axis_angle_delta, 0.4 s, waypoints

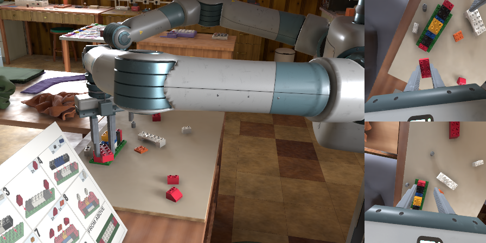R 720 -26 111, 1 -1 -100, -99 -15 -1, 58. L 682 168 90, 0 0 -100, -72 -69 0, 30. Base. Camera 254 974 580, 23 -89 -41, -96 -26 3

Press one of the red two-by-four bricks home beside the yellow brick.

right position: -2.6 -14.7 -2.5; rotation: 0.03 0.07 1.00 8.9
left position: 4.0 -6.5 2.1; rotation: 0.00 0.00 -1.00 35.2; gripper: 2.1
base: 0.0 0.0 0.0
